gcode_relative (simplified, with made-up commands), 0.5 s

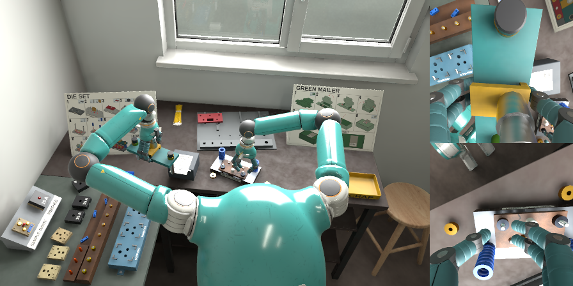R 468 -48 826, 0 0 -100, 55 84 0, 29, tips 0 -24 145, 12 22 147, -12 22 147. L 455 334 989, 0 0 -100, 84 -54 1, 65, tips 0 41 145, 12 -41 146, -12 -41 146. Base. Camera -542 209 1979, 71 -9 -69, -12 -99 1

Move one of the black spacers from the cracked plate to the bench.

T1 G91 G1 X0.3 Y0.7 Z-23.9 A0.0 B0.0 C0.0 S29.1
T2 G91 G1 X0.0 Y0.0 Z0.0 A0.0 B0.0 C0.0 S50.0
